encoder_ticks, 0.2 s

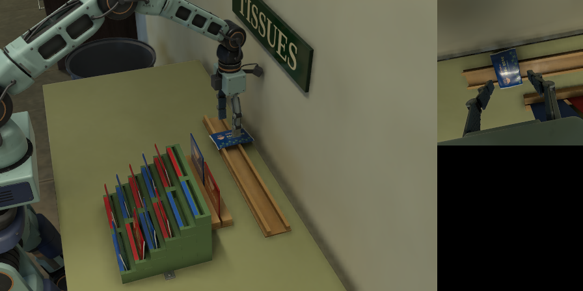R joints -17 59 -5 66 4 56 7, 642 151 89, -1 -1 -100, 9 -100 1, 89. Torso joints 432. Base. Camera 218 -1031 971, 25 75 -61, 95 -32 -1
1856,2723,1990,2796,2099,2682,2123,89,432,0,0,2048

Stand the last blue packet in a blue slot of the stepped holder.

1853,2744,1988,2776,2105,2674,2141,89,432,0,0,2048
